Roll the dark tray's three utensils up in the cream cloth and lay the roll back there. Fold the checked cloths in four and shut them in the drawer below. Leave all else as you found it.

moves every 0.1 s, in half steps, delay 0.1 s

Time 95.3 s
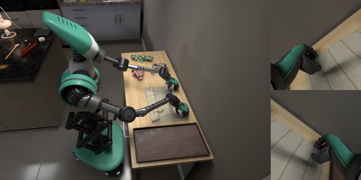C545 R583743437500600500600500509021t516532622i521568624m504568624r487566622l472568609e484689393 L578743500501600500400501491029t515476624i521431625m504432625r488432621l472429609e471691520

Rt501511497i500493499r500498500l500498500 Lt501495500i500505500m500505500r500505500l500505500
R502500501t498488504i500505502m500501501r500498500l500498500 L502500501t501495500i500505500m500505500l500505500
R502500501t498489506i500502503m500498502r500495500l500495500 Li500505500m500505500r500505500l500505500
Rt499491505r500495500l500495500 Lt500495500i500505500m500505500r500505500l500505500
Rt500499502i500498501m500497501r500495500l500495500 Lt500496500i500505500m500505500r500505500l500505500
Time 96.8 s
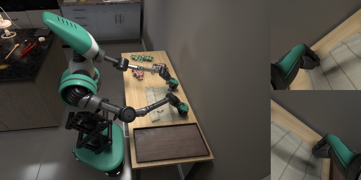C545 R583742437500600500600500509000t515542625i521551626m504551625r487548622l472550609e484689393 L578742500501600500400501491000t515463626i521449626m504451626r488453622l472451609e472691520

Rt502521493i499487495m500495498
Rt503526490i498485494m501493497
Lt503475490m500506497
Rt504525490i498485494
hold
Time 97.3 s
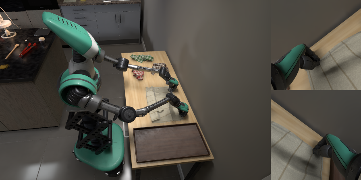C545 R583743437500600500600500509000t512544625i517551625m505549625r487547622l472549609e484689394 L578743500501600500400501491000t515461625i522450625m504451625r488453622l472451609e472691520

hold
hold
hold
Ri495487494
hold
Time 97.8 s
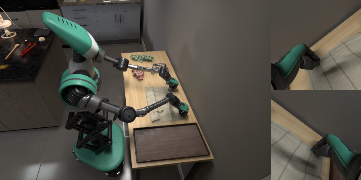C545 R583743437500600500600500509000t515546625i524549625m505549626r487547622l472549609e484689393 L578743500501600500400501491000t514461625i522450625m503451625r488453622l472451609e472691520

hold
R500506500i499485493 L502504501
hold
L500506500
hold
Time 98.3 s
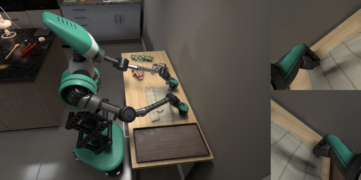C545 R583742437500600500600499509000t512545625i517552626m505549626r487547622l472549609e484689394 L578743500501600500400501491000t514461625i522450625m503451625r488453622l472451609e472691520

R501508498
hold
hold
hold
hold
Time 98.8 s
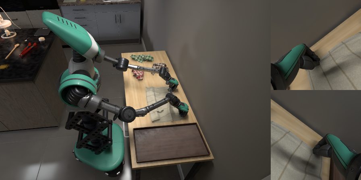C545 R583743437501600500600499509000t512545625i517552626m505549625r487547622l472549609e484689394 L578743500501600500400501491000t514461625i522450625m503451625r488453622l472451609e472691520

R500502500t505524490i502485494 L501502503r500499500
R500498500t504511496i502492497m499503500r499509501l497508502 L501498503t502488495i499502499m501496500r499491501l497492502
R498496499t502484501i502511501m499521501r498524502l497521503 L499494502t501511500i500480503m500479502r498474502l497476502
R498492499t502467500i502526500m499534501r498535501l500534500 L500492500t501527500i500471501m500466502r498465500l499467500
R498492499t503467500i502531500m500526500r500528499 L498492499t501532500i499468500m500474500r500472499
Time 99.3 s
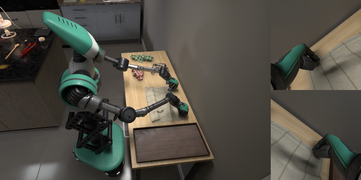C545 R583742437500600500600500509002t513540625i519555626m504560626r486562624l469562612e484689393 L578742500501600500400501491006t514464624i521444627m503440626r486438623l469436612e471691520

R497492501t501475499m501514498r502515498 L498492499499500502500t500523499m501487498r502486498l502485498
R496496500t500489499i501511499m500507498r502506498l502507498 L496496500t500509499i500489498m501493498r502494499l502492499
R496498500 Ll502496499
R496500498m500503500 L496500500m500496500r500498500
R496500500i500501500 L496500500
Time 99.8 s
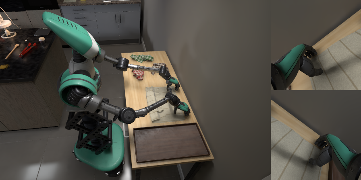C545 R582741437500600500600500509060t515509625i521584625m504584625r487585621l472586609e484689392 L577741500500600500400500491060t515491624i521416626m504416625r488416622l472413609e471691521

R494500499 L494500499
R492500499 L492498499
R492500499 L491500501
R491500501 L491500501
R491498501 L489500500
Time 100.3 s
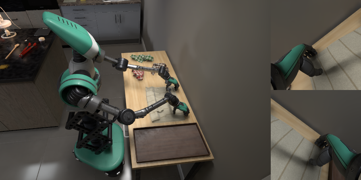C545 R580741437500600500600500509060t514509625i521584625m504584625r487585621l472586609e483690390 L576741500500600500400500491060t515491624i521416626m504415625r488415622l473413609e470693522

R489498500 L489498500
R489498500 L489498500
R490500498 L489498500
R494500499
hold
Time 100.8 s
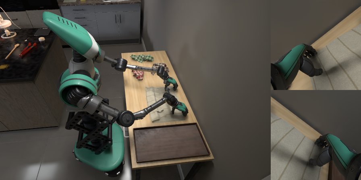C545 R578741436500600500600500509060t514509625i521584625m504584625r487585621l472586609e482692388 L573741500500600500400500491060t515491624i521416626m504415625r488415622l473413609e468695524

hold
hold
R502504501 L505504498
R502508501500498500500 L510508498
R502506501
L504502502
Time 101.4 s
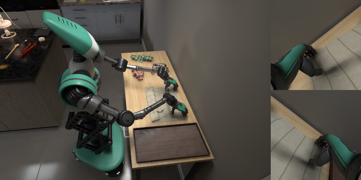C545 R578742437500600500600500509060t514509625i521584625m504584625r487585621l472586609e482692389 L574742500500600500400500491060t515491624i521416626m504415625r488415622l473413609e469694523

hold
hold
R500500500
R501502498 L498502499
R500504500 L500504500
R500506500 L500506500
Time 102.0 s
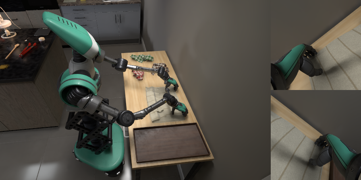C545 R578742437500600500600500510060t514509625i521584625m504584625r487585621l472586609e482692389 L574742500500600500400500491060t515491624i521416626m504415625r488415622l473413609e469694523

R498506499 L500506500
R498508499 L498506499502500501500
R500508500499500502500
Rt501500500 L500506500
Rm500501501 Li499500499
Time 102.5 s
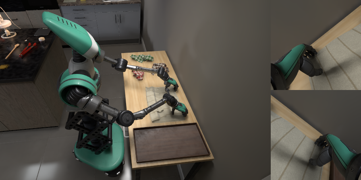C545 R578743437500600500600500510060t514509625i521585625m504584625r487585621l472586609e482692389 L574743500500600501400500491060t515491624i521416626m504415625r488415622l473413609e469694522

L500508500
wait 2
Rt501502500i500497500m500498501r500497500l500496500 L497506501499500502500t500497500i500504501m500502501r500503500l500504500
R498508499t500504500i500495500m500495500r500495500l500494500 Lt500495500i501506501m500505501r500505500l500506500
R494508499l500494500 L496508500t500495500
R492508499t500504500i500495500m500495500r500495500l500494500 L494508499t500495500i500505500m500505500r500505500l500506500
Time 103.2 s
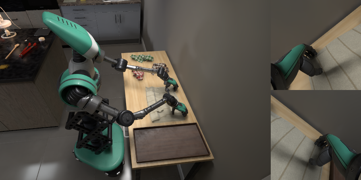C545 R578743437501600500600499510056t515511625i521581625m504582625r487582621l473582609e482692389 L575743500501600500400501491054t515488624i521420626m504418625r488418622l473418609e469694523

R493508497t500504500i500495500m500495500r500495500l500494500 L491508501t500496500i500505500m500505500r500505500l500506500
R493508497t500504500i500495500m500495500r500495500l500494500 L491508501t500496500i500505500m500505500r500505500l500506500
R492508499t500504500i500495500m500495500r500495500l500494500 L491508501t500496500i500506500m500505500r500505500l500506500
R494508499t500504500i500495500m500495500r500495500l500495500 L491510501t500496500i500506500m500505500r500505500l500506500
R494508499t500504500i500495500m500495500r500495500l500495500 L491508501t500496500i500506500m500505500r500505500l500505500
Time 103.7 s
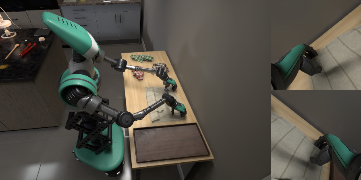C545 R577743437500600500600499510044t515517624i521576625m504575625r487574621l473573609e481693388 L573743500501600500400501491042t515482624i521425626m504425625r488426622l472427609e468696524

R493508497t500505500i500495500m500495500r500495500l500495500 Lt500496500i500506500m500505500r500505500l500505500
R493508497t500505500i500495500m500495500r500495500l500495500 L494508499t500496500i500506500m500505500r500505500l500505500
R493508497t500505500i500495500m500495500r500495500l500495500 L492510499t500496500i500507500m500505500r500505500l500505500
R493508497t500505500i500495500m500495500r500495500l500495500 L491510501t500495500i500507500m500505500r500505500l500505500
R493508497t500505500i500495500m500495500r500495500l500495500 L491508501t500495500i500507499m500505500r500505500l500505500
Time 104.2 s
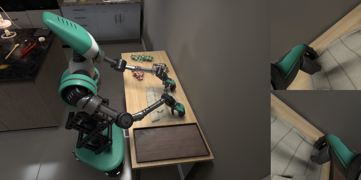C545 R575743436500600500600500510031t515522625i521569625m504567625r487567621l472565609e480693386 L572743499501600500400501491029t515477624i521433626m504432625r488433622l472435609e466697525

R494508499t500505500i500495500m500495500r500495500l500495500 L491508501t500495500i500507499m500505500r500505500l500505500
R494508499t500506500i500494500m500495500r500495500l500495500 L491510501t500495500i500507500m500505500r500505500l500505500
R494508499t500506500i500494500m500495500r500495500l500495500 L493508501t500495500m500505500r500505500l500505500
R493508497t500506500i500494500m500495500r500495500l500495500 L493508501t500496500i500505500m500505500r500505500l500505500
R492508499t500506500i500494500m500495500r500495500l500495500 L493508501t500495500i500507500m500505500r500505500l500505500
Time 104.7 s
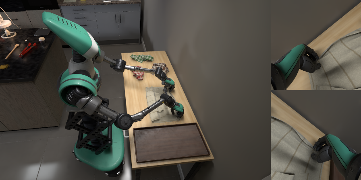C545 R574742436500600500600500510017t515529625i521562626m504560625r487559622l472558609e479694385 L570743499501600500400501491014t515470624i521441626m504440625r488441622l472442609e465698526

Rt500506500i500494500m500495500r500495500l500495500 L493510501t500495500m500505500r500506500l501505500
R494510498t500506500i500494500m500495500r500495500l500495500 L494508499t500495500i500507499m500505500r500506500l501505500
R494510498t500507500i500494500m500495500r500495500l500495500 L494510499t500494500i500508498m500505500r500506500l501505500
Rt500508499i500493499m500495500r500495500 Lt500494500m500505500r500506500
R499508497t500508499i500492498m500494499r500495500 Lt500493500m500506500l500502500
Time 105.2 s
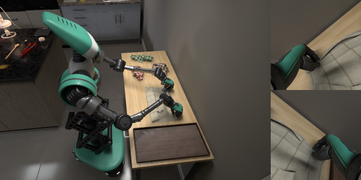C545 R573742436500600500600500510004t515535625i521555626m504554626r487552622l472551609e479695384 L569743499501600500400501491003t515465625i521448626m504446626r488449622l473449609e464698526

Rt500505499i500492498m500494499 Lt500497499i499502499m500506499
Rt500509497i500495498m500498498 Lt501490497i499505498m500503498
Rt501518494i499490497m500496498 L497510501t502481494i498510496m500505497
Rt502527490i499487495m501494497 Lt503473490i498514494m501506496
Rt502528490i499487495m501493497 Lt503472489i498515494
